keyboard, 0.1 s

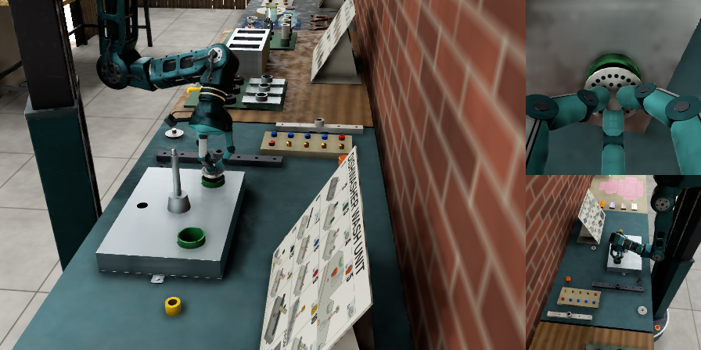R -121 605 1134, 0 100 0, 36 0 93, 7, tips 0 -12 152, 11 6 152, -10 6 152. Base. Camera 1504, 0 49 87, 100 0 0

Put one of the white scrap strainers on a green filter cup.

> f3 z4
